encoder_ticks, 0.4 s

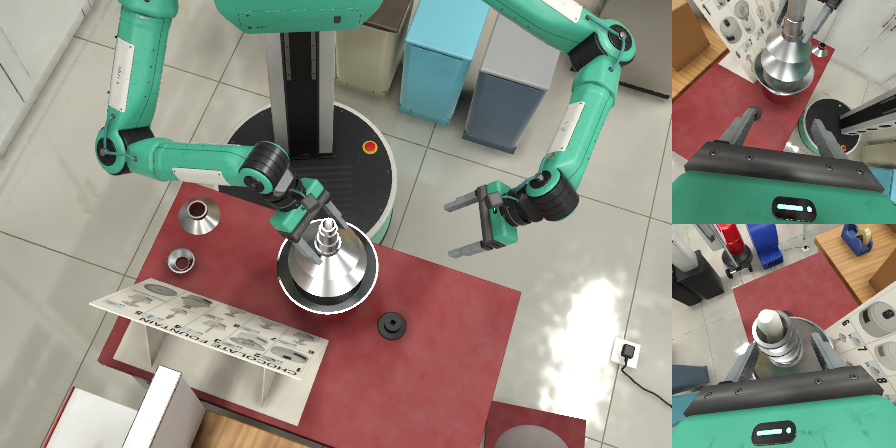R joints 38 19 -49 115 -141 80 11, 551 34 270, 40 53 -75, 80 -60 0, 78. L joints 42 59 -41 101 -71 76 -63, 552 273 297, -2 -72 -70, -100 2 0, 85. Torso joints 786. Camera 1126 -9 1683, -40 4 -92, 6 100 2
2476,2263,1495,3360,438,2958,2168,78,2522,2724,1582,3198,1240,2918,1327,85,786

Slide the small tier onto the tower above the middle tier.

2480,2282,1511,3398,459,2983,2178,78,2523,2724,1582,3199,1240,2918,1328,85,786
